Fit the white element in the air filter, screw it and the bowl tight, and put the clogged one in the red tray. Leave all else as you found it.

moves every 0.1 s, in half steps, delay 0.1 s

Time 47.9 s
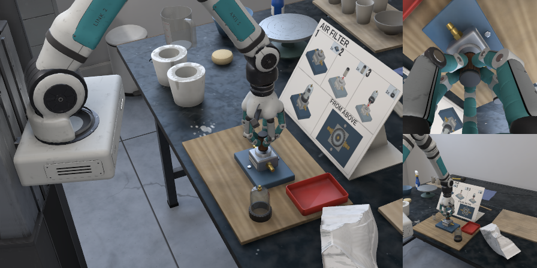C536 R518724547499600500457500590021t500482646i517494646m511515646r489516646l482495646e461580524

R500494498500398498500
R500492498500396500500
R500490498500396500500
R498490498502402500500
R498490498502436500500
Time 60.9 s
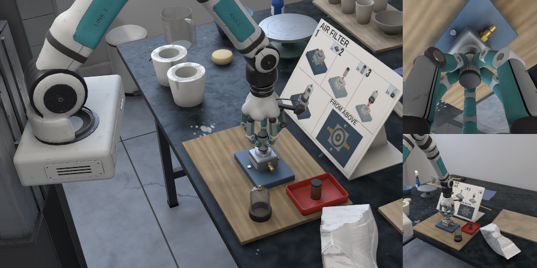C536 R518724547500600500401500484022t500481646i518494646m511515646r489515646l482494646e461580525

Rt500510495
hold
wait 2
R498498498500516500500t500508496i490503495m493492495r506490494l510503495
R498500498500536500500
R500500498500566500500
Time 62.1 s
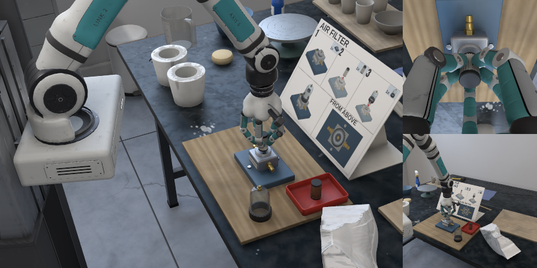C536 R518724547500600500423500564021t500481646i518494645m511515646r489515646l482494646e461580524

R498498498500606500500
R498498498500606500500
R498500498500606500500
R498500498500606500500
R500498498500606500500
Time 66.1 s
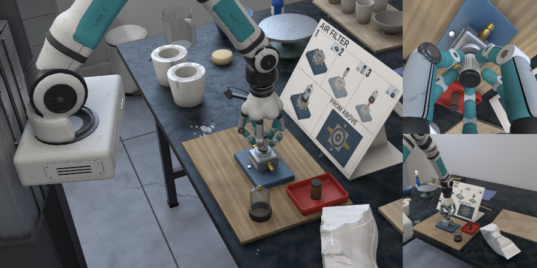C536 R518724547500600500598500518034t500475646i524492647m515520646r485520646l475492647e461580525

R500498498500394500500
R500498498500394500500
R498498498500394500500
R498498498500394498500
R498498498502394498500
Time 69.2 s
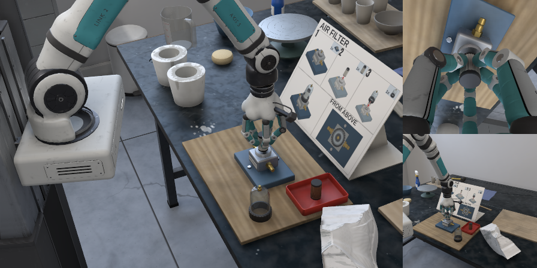C536 R518725547500600500405500532021t500481646i518494646m511515646r489515646l482494646e461580525

R500494498500604500500
R498494498500604500500
R498494498500604500500
R498494498500604500500
R498494498500604500500
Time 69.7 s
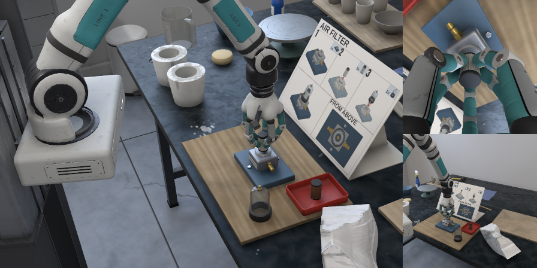C536 R518725547500600500473500596021t500481646i518494646m511515646r489515646l482494646e461580524

R498494498500604500500
R498494498500604500500
R498494498500604500500
R498494498500604500500i483505490l516503491
R498494498502604500500
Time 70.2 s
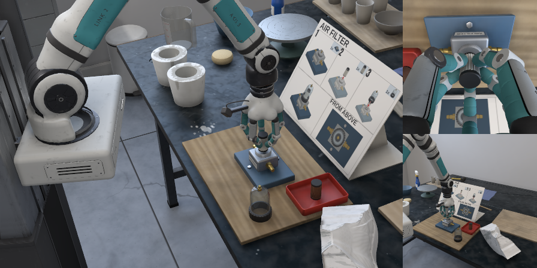C536 R518725547500600500565500576021t500481646i518494646m511515646r489515646l482494646e461580525

R498494498502604500500
R498494498500604500500
R498496498500604500500
R498496498500604500500
R498494498500604500500
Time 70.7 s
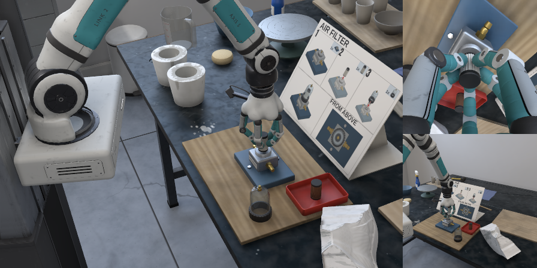C536 R518725547500600500599500489021t500481646i518494646m511515646r489515646l482494646e461580525

R498494498500604500500
R498494498500604500500
R498494498500604500500
R498496498502604500500
R498496498502604500500
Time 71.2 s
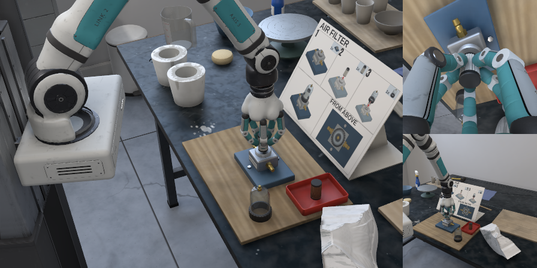C536 R518725547500600500546500411021t500481646i518494646m511515646r489515646l482494646e461580525

R498494498500604500500
R500494498500604500500
R500496498500604500500i484505491m491487491r510487491l515504492
R498494498500604500500t500506497i492502496m496493496r505493496l507502496
R498494500500604500500t500499500i500500501m500500501r501500500l501500500
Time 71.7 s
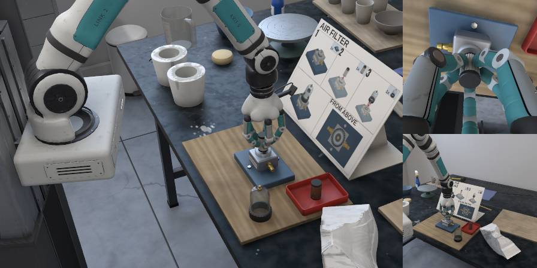C536 R518725547500600500452500412021t500481646i518494646m511515646r489515646l482494646e461580524

R500496498500584500500i501500500m500501500r499500500l499500500
R500496498500546500500t500499500r499500500l499499500
Rt500499500i501500499m500500499r499500499
R498498498500498500500t500498500m501501499r499500499l499499499
R498498498500470500500t500496500i504499499m502503499r498503499l496498499
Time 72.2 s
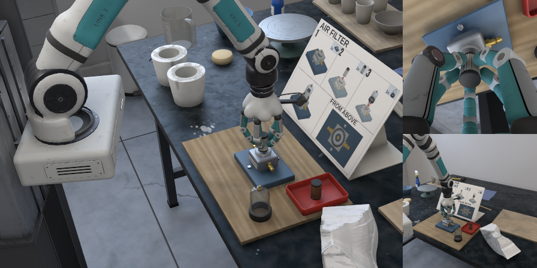C536 R518725547500600500416500446026t500479646i520494647m512517647r488517647l480493646e461580525

R498498498500430500500i503499500m502504499r498503499
R498498498500402500500i503499500m502502500l498499500
R498498498500394500500m501501501r499502501l499500501
R498498498502394500500t500499500i502499500m501501501r499501501l499500501
R498498498502394500500
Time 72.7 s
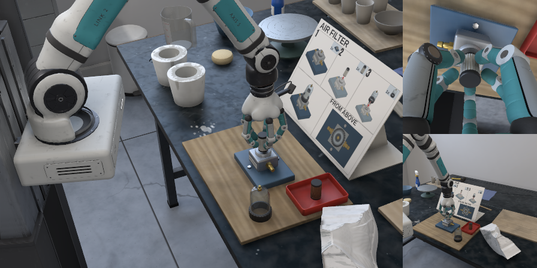C536 R518725547500600500476500403034t500475646i523493646m515520646r485520646l477492646e461580525

R497498496500394500500
R499498496500394500500
R500498498500394500500
R498498498500394500500
R498498498500394500500l499500500
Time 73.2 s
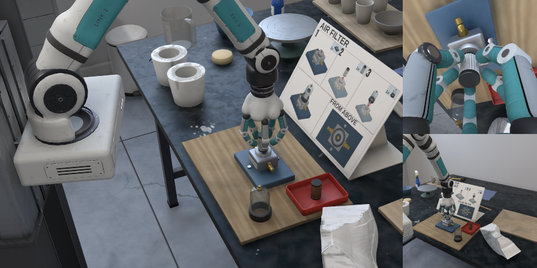C536 R518725547500600500568500427035t500475646i524492646m515521646r485521647l476492646e461580524

R498498498502394500500
R498498498502394500500
R500498498500394498500
R500498498500394498500
R498498498500396500500
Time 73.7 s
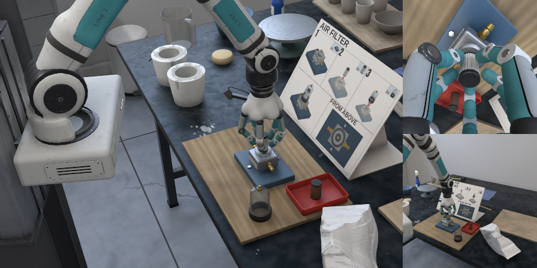C536 R518725547500600500598500518035t500475646i524492646m515521646r485521647l476492646e461580525

R498498498500396500500
R498498498500394500500
R498498498500394500500
R498496498500394500500
R500496498500394500500
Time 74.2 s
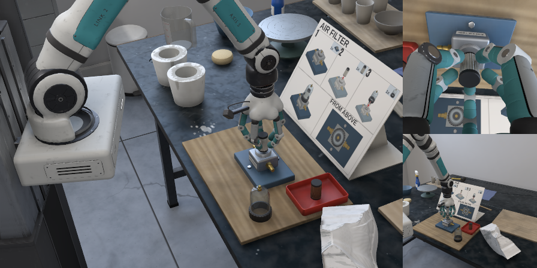C536 R518725547500600500539500592035t500475646i524492646m515521646r485521647l476492646e461580525

R500498498500394500500
R497500496502394500500
R498498498502394498500
R498496498500394498500
R498498498500394500500t500502500i498500500m499498500r502498500l502501500
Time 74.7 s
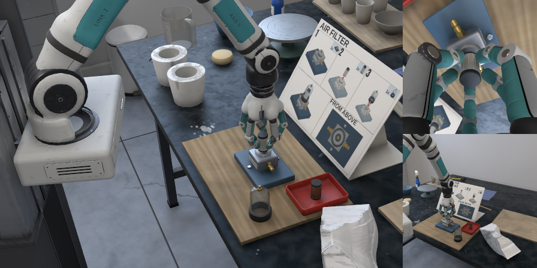C536 R518724547500600501444500583035t500475646i524492646m515521646r485521647l476492646e461580524

R498498498500394500500t500505500i495501500m497496500r503496500l505502500
R500498498500406498500i492503500
R498498498500440498500t500505500i496501500m497496500r503496500l505501500
R498498498500472500500t500505500i496502500m497496500r503496500l505501500
Rt500501500i501500500m497496500r503496500l505501500
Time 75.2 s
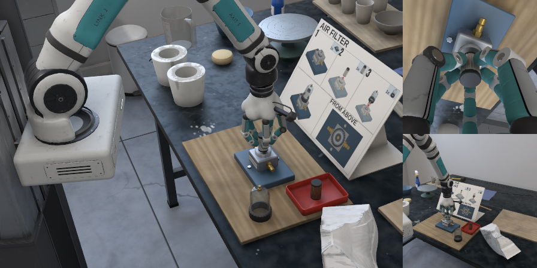C536 R518724547500600500402500520025t500480647i520494647m512517647r488517647l480494647e461580525

Rt500504498i493502497m497495497r504495497l505502497
Rt500508495i487504493m493490493r507490493l511504493
Rt500512493i482505490m491486490r510487490l514505490
Rt500508495i487504493m493490493r507491493l510504494
R498498498502502500500
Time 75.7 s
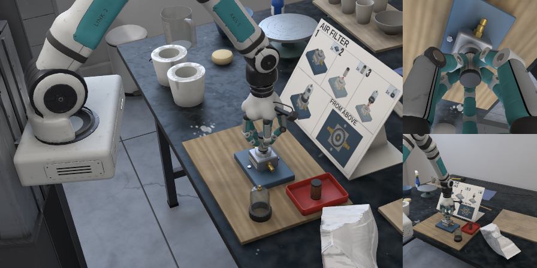C536 R518725547500600500402500518022t500481646i519494646m511516646r489515646l483494646e461580525

R498496498502532500500
R500496498500572500500l510503495
R500496498500596500500t500508496i487504493m493490494
R498496498500604500500t500509495i485504492m492488492r509489492l512504493
R498496498500606500500t500511495i483505491m491486491r510487492l514504492
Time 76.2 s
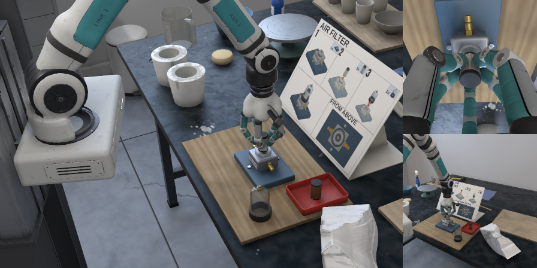C536 R518725547500600500426500567022t500481646i518494646m511516646r489515646l482494646e461580525

R498496498500604500500t500512494i482505490m491485490r510487490l515505491
R498496498500604500500
R498496498500604500500r510487491l515504491
R498496498500604500500i483506490m490486491
R498496498502604500500
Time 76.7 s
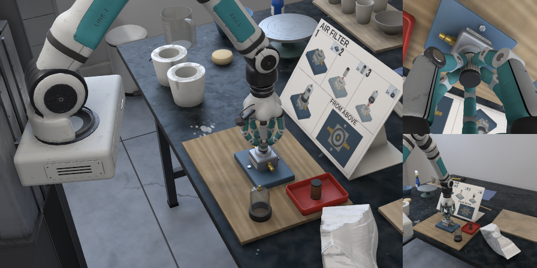C536 R518725547500600500514500599022t500481646i518494646m511515646r489515646l482494646e461580525

R498496498502604500500
R498496498500606500500
R498496498500606500500
R498496498500604500500
R498496498500604500500
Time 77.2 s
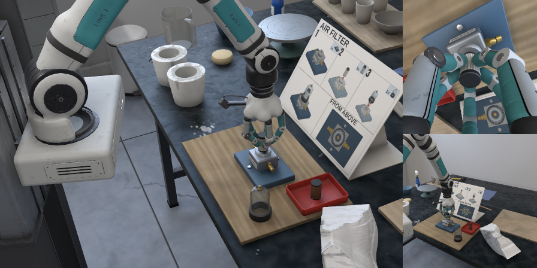C536 R518725547500600500590500543022t500481646i518494646m511515646r489515646l482494646e461580525

R498496498500604500500
R498496498502604500500
R498498498502604500500
R500496500500604500500
R500496500500604500500
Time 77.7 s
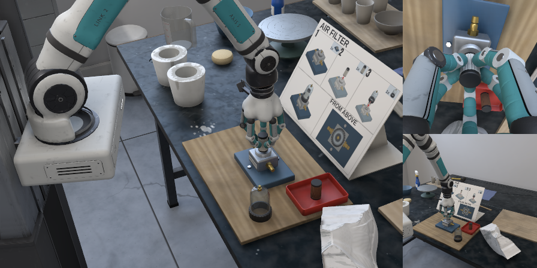C536 R518725547500600501586500449022t500481646i518494646m511515646r489515646l482494645e461580524

R500498500500604500500
R500496498500604500500
R500496498500604500500
R500498498500606500500
R500496498500606500500
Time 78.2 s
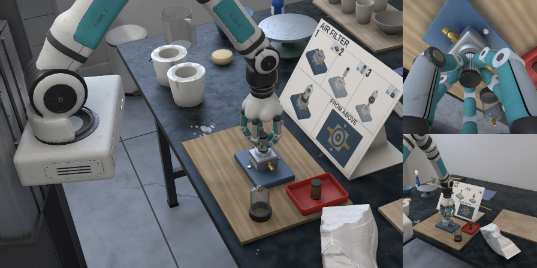C536 R518725547500600500505500400022t500481646i518494646m511515646r489515646l482494646e461580525

R500496498500604500500t500510495i485505492m492487492r509488492l514503493
R500498498500604500500t500505498i493502497m496494497r504494497l506501497
R500498498500604500500t500499500i500500501m500500501r501500500l499500500
R500498498500576500500i501500500m500501500r500501500
R498498498500536500500m501500500
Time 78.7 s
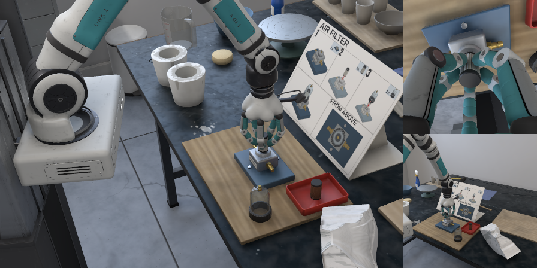C536 R518725547500600500421500438024t500480646i519494647m511516647r488516647l481494646e461580524

Rt500499499i501500499m501500499r500500499l500499499
R498498498500496500500t500498499i502499499m501501499r499501499l499499499
R498498498500464500500t500496500i504499500m502503499r497502499l497498500
R498498498500426500500t500497500i503499500l497499500
R498498498500406498500r498502500
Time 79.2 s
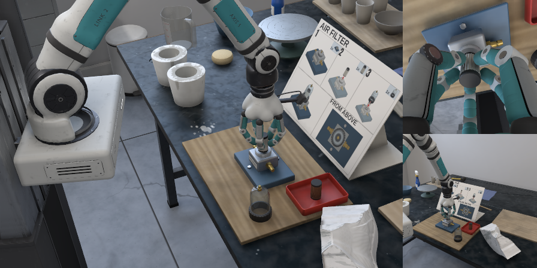C536 R518725547500600500428500431029t500477646i522493646m513518646r487518646l479493645e461580525

R498498498502400498500t500499501m501502501r499502501
R498498498500400500500t500499501i501500501l499500501
R497498496500400500500t500499501l499500501
R498498498500400500500
R500498498500400500500i501500500l499500500
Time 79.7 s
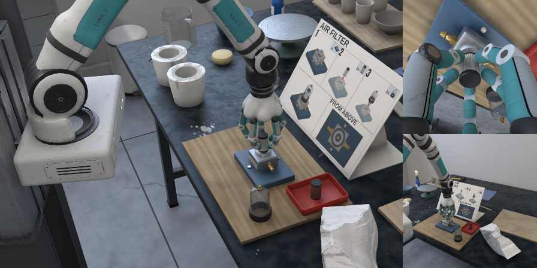C536 R518725547500600500513500401034t500475647i524492647m515521647r485520646l476493646e461580525

R500498498500400500500
R498498498500400500500
R498498498500400500500
R498498498502400500500
R500498498502400500500
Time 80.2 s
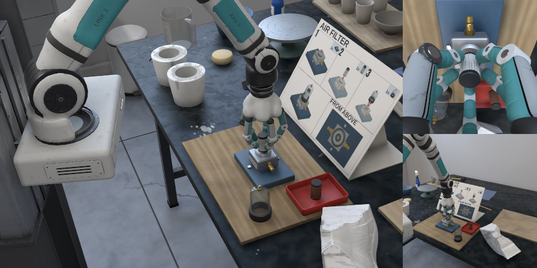C536 R518725547500600500588500452034t500475647i524492647m515521647r485520646l476492646e461580525

R499498496500400500500t500501500i499500500m500499500
R497498496500400500500t500504500i496501500m498496500r502497500l503501500
R498498498500402500500t500505500i495501500m497496500r503496500l504501500
R498498498500426498500t500505500i495502500m497496500l504501500
R498498498500460498500t500505500i495502500m497496500r503496500l504501500
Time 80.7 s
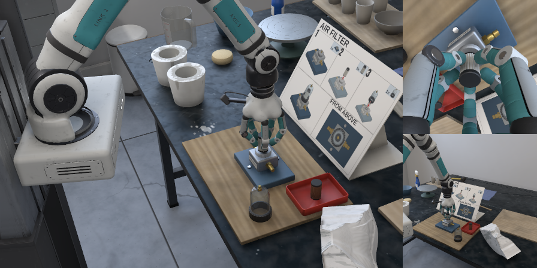C536 R518725547500600500592500540028t500479647i521493647m513518647r487518647l478493646e461580524

R498498498500486500500t500501500i495502500m497496500r503496500l504501500
Ri498500500m499499500r501498500l504501500
R500498498500500500500t500503498i497501498m498497498r502498498l502500499
Rt500509496i490503495m494492495r506492495l508503496
Rt500514493i483505490m490486490r510487491l514505491
Rt500515493i481506489m489484489r512485490l517506490
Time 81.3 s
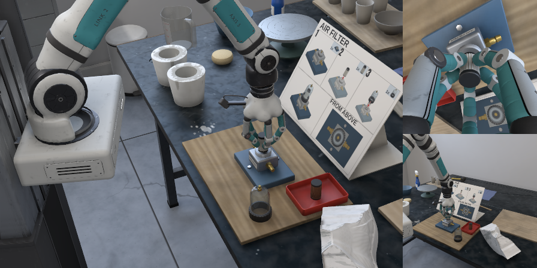C536 R518725547500600500587500550022t500481647i518494647m511516647r488515647l481494646e461580525

R500498498500510500500t500516492i480506488m488482488r513483488l519506489
R500498498500542500500i480506488m488482488l519506489
R500498498500572500500i479507487
R498498498502582500500r512483488
R498498498502584500500
